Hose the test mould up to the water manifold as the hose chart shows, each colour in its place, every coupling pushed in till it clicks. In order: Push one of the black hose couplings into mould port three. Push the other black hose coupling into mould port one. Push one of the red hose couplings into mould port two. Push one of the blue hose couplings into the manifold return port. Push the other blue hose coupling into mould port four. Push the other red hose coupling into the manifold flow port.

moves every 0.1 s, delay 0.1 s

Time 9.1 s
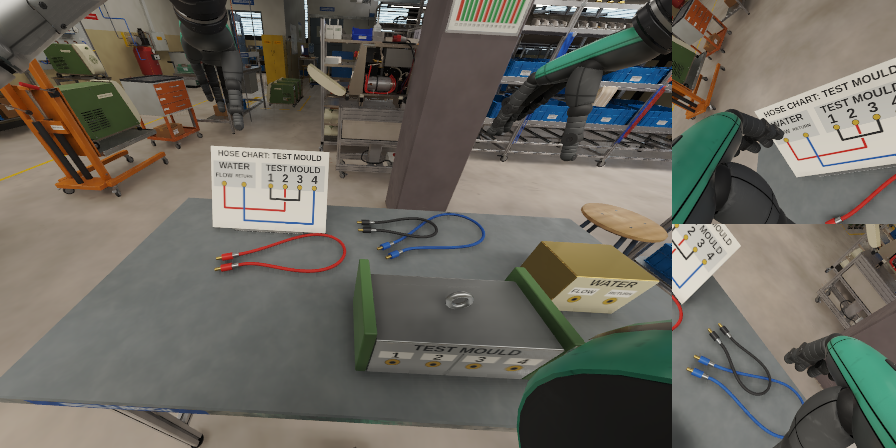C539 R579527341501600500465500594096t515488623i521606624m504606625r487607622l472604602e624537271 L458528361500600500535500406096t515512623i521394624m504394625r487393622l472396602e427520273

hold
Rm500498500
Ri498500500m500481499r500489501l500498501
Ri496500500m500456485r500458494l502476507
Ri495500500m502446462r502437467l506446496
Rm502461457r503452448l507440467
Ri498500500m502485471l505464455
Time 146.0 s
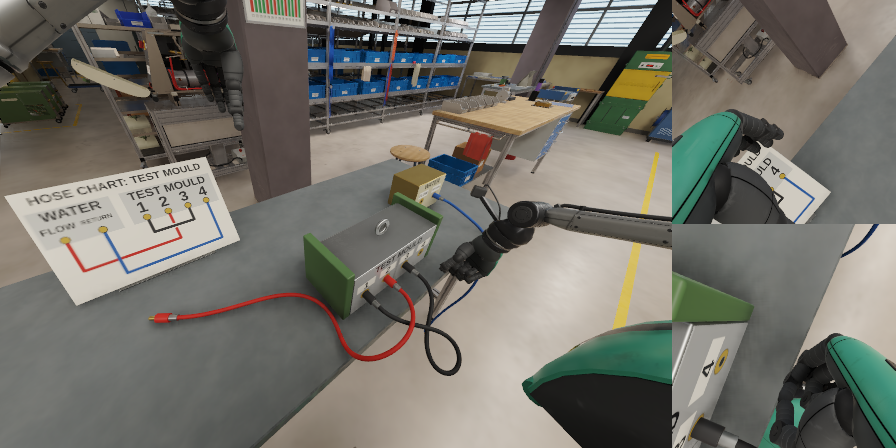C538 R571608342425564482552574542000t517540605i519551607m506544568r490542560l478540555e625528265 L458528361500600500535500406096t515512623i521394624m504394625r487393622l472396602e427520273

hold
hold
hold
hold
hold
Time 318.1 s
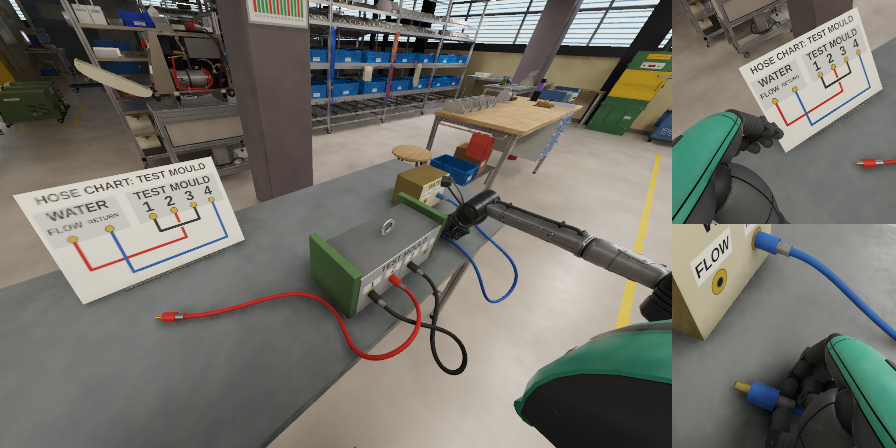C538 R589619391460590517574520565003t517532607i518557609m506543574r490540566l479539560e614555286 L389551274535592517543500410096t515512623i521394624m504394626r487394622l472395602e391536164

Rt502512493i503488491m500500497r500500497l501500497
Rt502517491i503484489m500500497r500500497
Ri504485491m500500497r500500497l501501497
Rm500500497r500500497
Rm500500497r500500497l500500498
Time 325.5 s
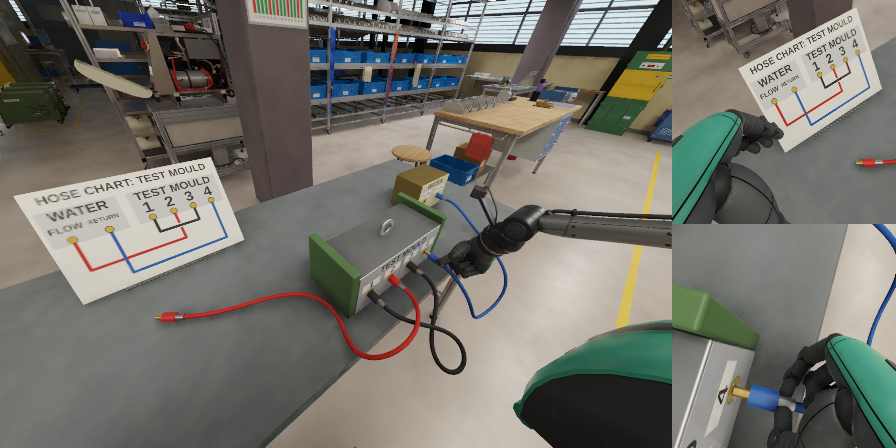C538 R573610349432573505566559547001t516535606i518556608m507545563r490543556l478542550e623523267 L389551274535592517543500410096t515512623i521394624m504394626r487394622l472395602e391536165

R497498504t505513493i503486492
Rt505515491i502485490
Rt505516491i502484490
R497498504
R498498503
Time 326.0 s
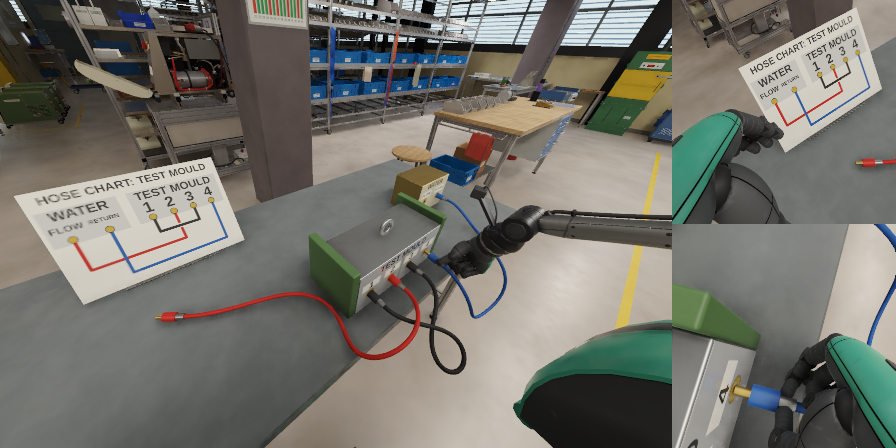C538 R573610349432573505566559547001t516535606i519556608m507545563r490543556l478542550e623522267 L389551274535592517543500410096t515512623i521394624m504394626r487394622l472395602e391536165

R499498502
R499499502
R499499501
R500499500
hold
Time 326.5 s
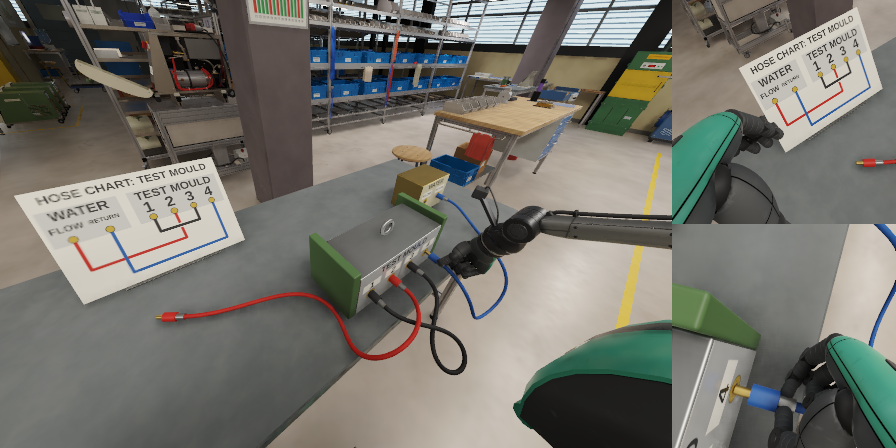C538 R573610349432573505566559547001t516535606i519556608m507545563r490543556l478542550e623522266 L389551274535592517543500410096t515512623i521394624m504394626r487394622l472395602e391536165

R500499500
R501499500
hold
hold
R501500499
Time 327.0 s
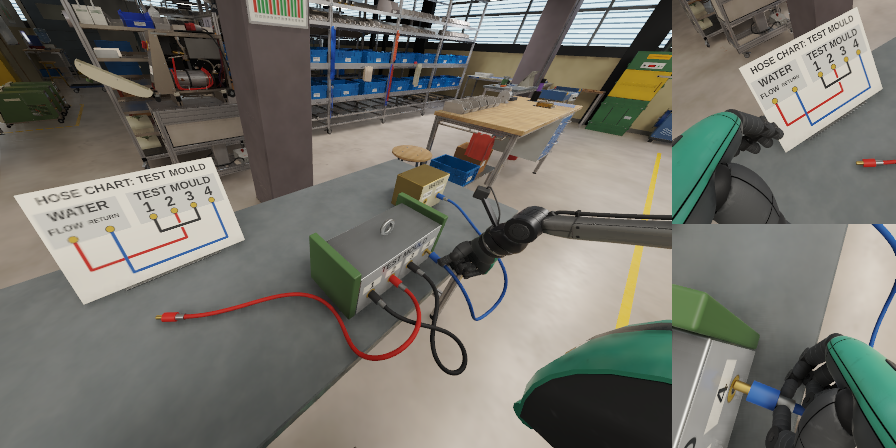C538 R574610348432573505566559547001t518534606i519556608m507545563r490543556l478542550e623521266 L389551274535592517543500410096t515512623i521394624m504394626r487394622l472395602e391536164

R502500498
R502499497
R502499497
hold
hold
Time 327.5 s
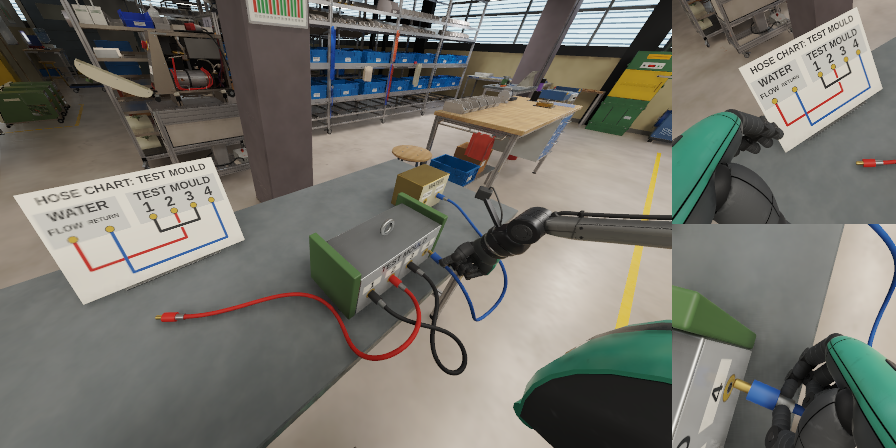C538 R575609347432573505566558547001t518534606i519556608m507545563r490543556l478542550e623520265 L389551274535592517543500410096t515512623i521394624m504394626r487394622l472395602e391536164

hold
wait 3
R500500499498498499500
R500500498497495498500
R500500498497493497500
R500500499497494497500
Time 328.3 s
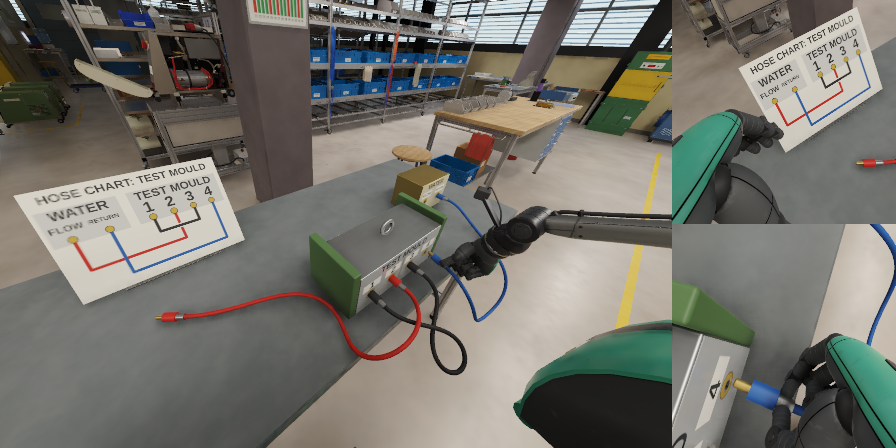C538 R575610346433574500565559548001t518534606i519556608m507545563r490543556l478542550e623521266 L389551274535592517543500410096t515512623i521394624m504394626r487394622l472395602e391536164

R500500499498496498500
hold
hold
hold
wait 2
R499500502
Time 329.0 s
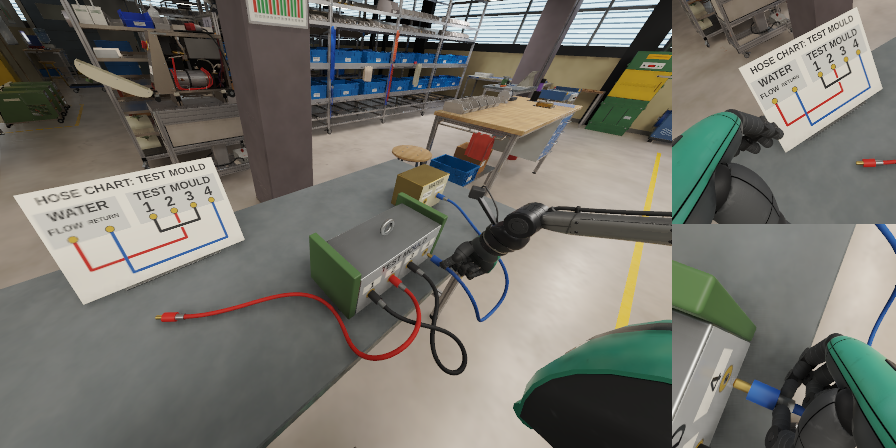C538 R575610346435576495564558550001t518534606i519556608m507545563r490543556l478542550e623522266 L389551274535592517543500410096t515512623i521394624m504394626r487394622l472395602e391536164

R497500504
R496500506
R496499506
R497499506499498499500
R498498505498496498500
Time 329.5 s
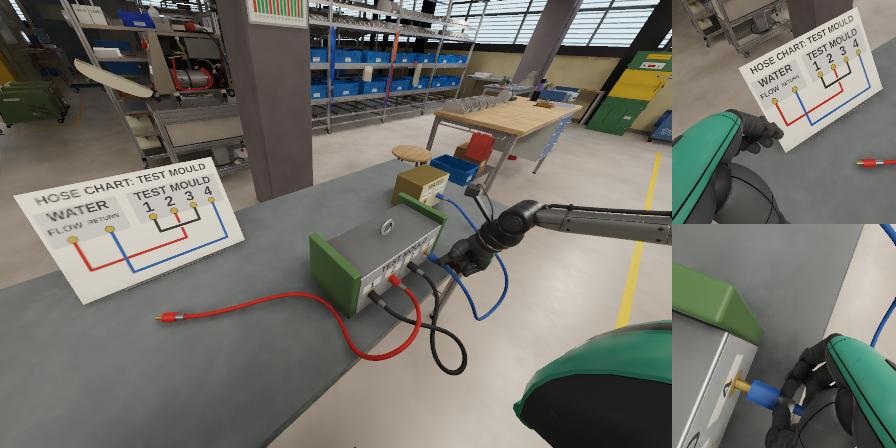C538 R573610348435576495564558550001t518534606i519556608m507545563r490543556l478542550e623524268 L389551274535592517543500410096t515512623i521394624m504394626r487394622l472395602e391536164

R499498504
hold
R499499502500499500500
hold
R499499501500500500500
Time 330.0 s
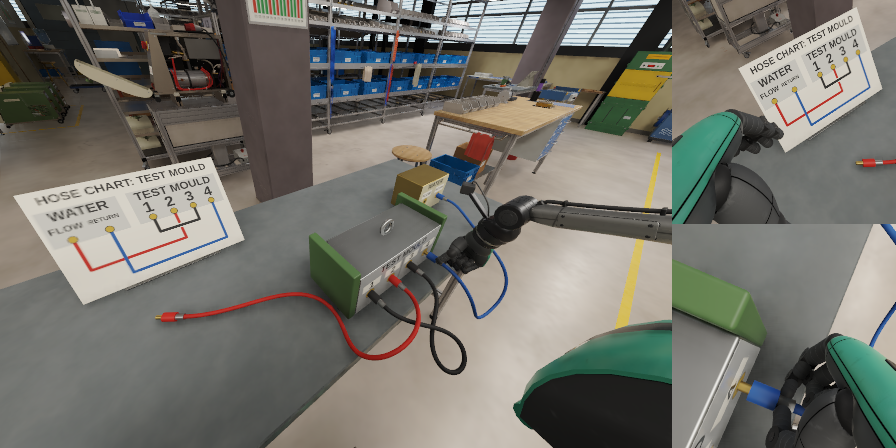C538 R573610349436577491563558551001t518534606i519556608m507545563r490543556l478542550e623526270 L389551274535592517543500410096t515512623i521394624m504394626r487394622l472395602e391536165

hold
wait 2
R494499507
R489499511
R487498512
R488497511
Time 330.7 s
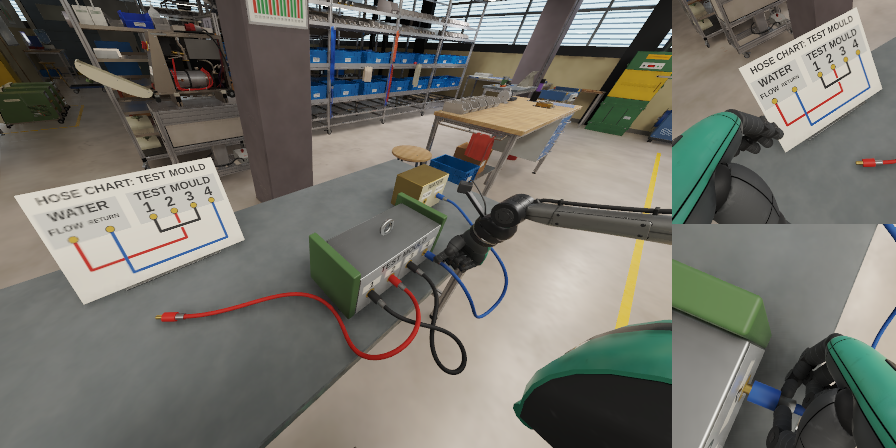C538 R571610351437577490563558551001t517535606i519556608m507545563r490543556l478542550e623529272 L389551274535592517543500410096t515512623i521394624m504394626r487394622l472395602e391536165

R488497511t503515491
R488497511
R488497510
R488497510
R488498511
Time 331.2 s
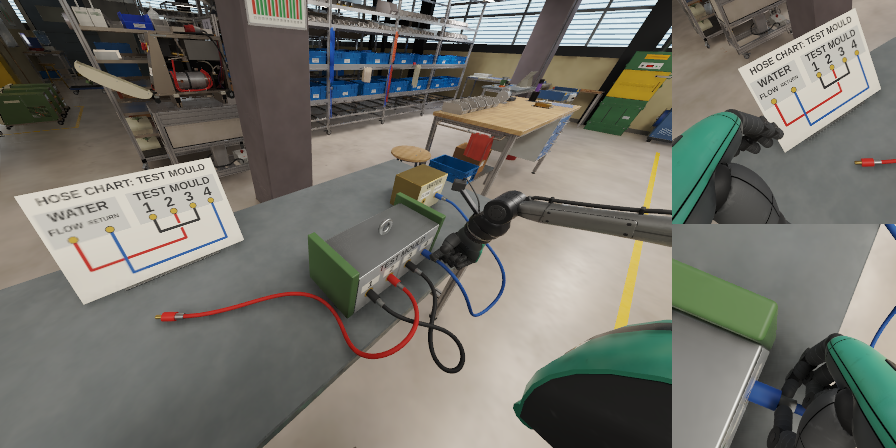C538 R570610353437577491564558550001t517535605i519556608m507545563r490543556l478542550e622531274 L389551275535592517543501410096t515512623i521394624m504394626r487394622l472395602e390536166

R489498511
R491499509
R494499506
R496499503
R498499501
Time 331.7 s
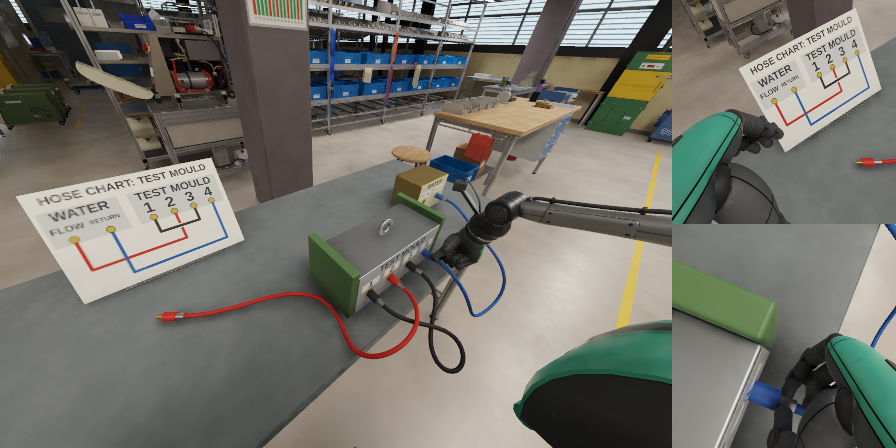C538 R571610352437577491564558551001t517535605i519556608m507545563r490543556l478542550e622529272 L389551274535592517543500410096t515512623i521394624m504394626r487394622l472395602e391536165

R498499501
hold
hold
hold
Rt501510495i502489494
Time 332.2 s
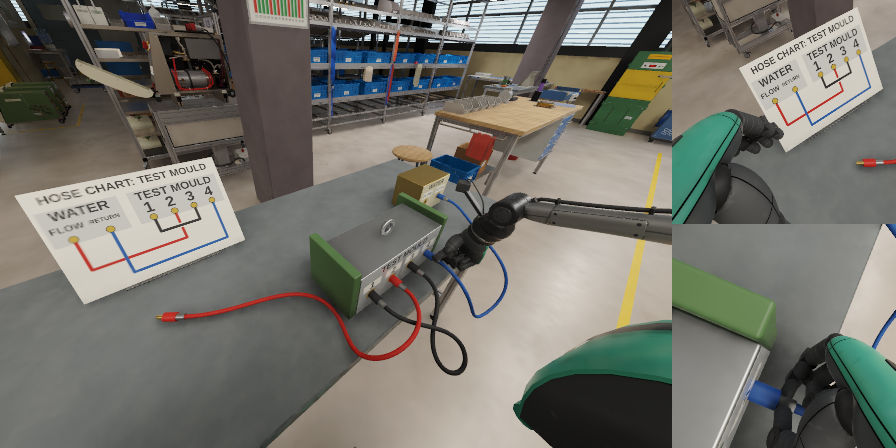C538 R571609351437577491563558551001t517535606i519556608m507545563r490543556l478542550e623529271 L389551274535592517543500410096t515512623i521394624m504394626r487394622l472395602e391536165

Rt500502499i500497499
Rt500499500i500501500
Rt500498500i500501500
Rt500497500i500501499
R498499500t500497500i500502499
Rt500493500i499508499m500499503r500499502l500499501
R499499500t500496500i499509499m500499507r500500504l500499503
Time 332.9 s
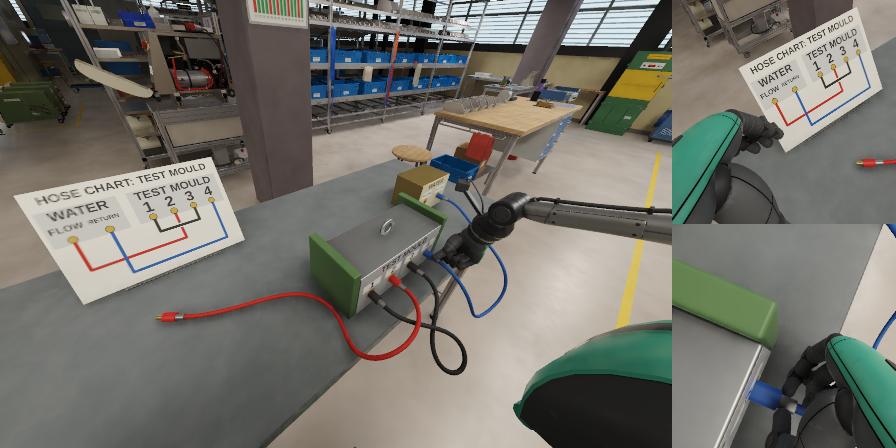C538 R571609351436577491563558551007t517531606i518560608m507545563r490543556l478542550e623529271 L389551274535592517543500410096t515512623i521394624m504394626r487394622l472395602e391536164

Ri499506500m500498507r500499504l501498506
Ri500501501m500500506r500497504l501499504
Rm500500505r500498504
Rr500499505l500500502
Ri500499500r500501503
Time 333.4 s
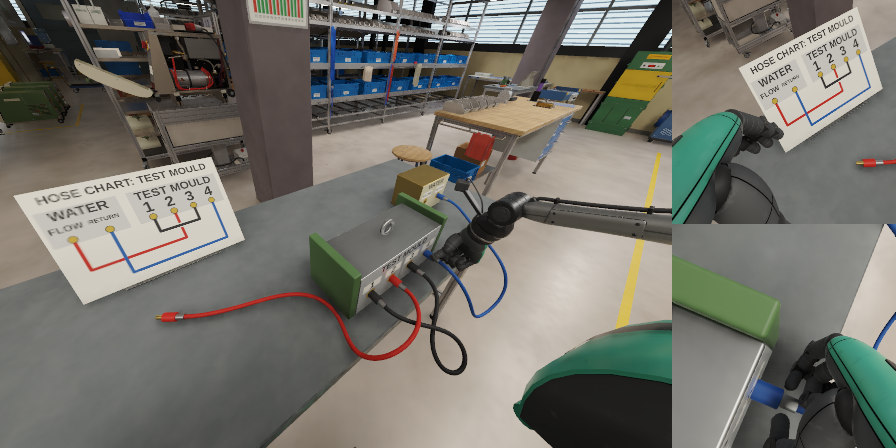C538 R571609351436577491563558551013t517527606i517567608m507543573r490540563l479540556e623529271 L389551274535592517543500410096t515512623i521394624m504394626r487394622l472395602e391536164

Rr500500502l500500502
Rr500500501l500500502
hold
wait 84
L495498495
L489497489
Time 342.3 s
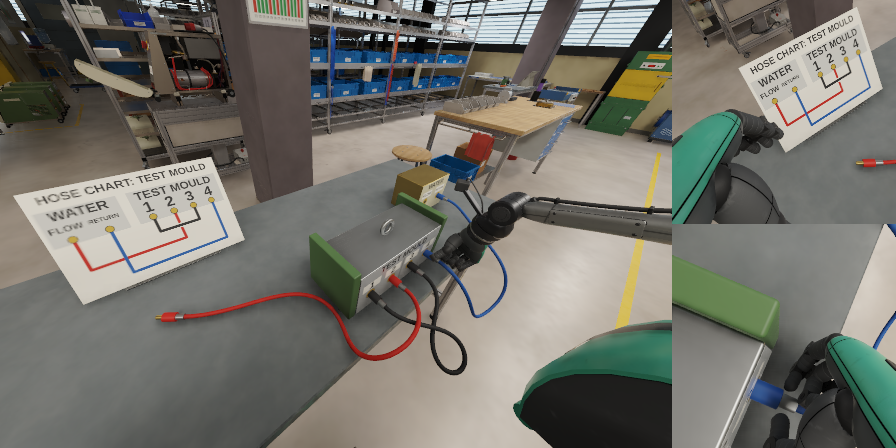C538 R571609351436577491563558551012t517527606i517566608m507543574r490540566l478540559e623529271 L388551274535592517543500410096t515512623i521394624m504394626r487394622l472395602e392536164

L479495479
L474494473
L476494476
L484496484
L492498492
